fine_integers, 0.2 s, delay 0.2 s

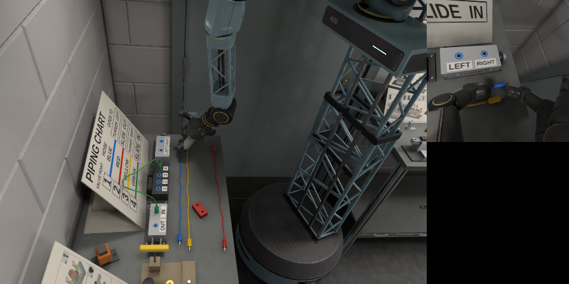R 630 -194 49, 39 -45 -80, -54 -82 19, 24, tips 0 -25 158, 30 125 157, 0 23 160, -30 125 157. Camera 958 721 955, -34 -65 -68, -92 38 9
63034,-19353,4931,26001,-6976,7376,2389,0,-2461,15753,3034,12473,15689,0,2258,16047,-3034,12451,15722

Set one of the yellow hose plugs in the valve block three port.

62479,-20019,2166,26007,-6969,7393,2410,0,-2460,15769,3034,12470,15693,0,2260,16038,-3034,12423,15773
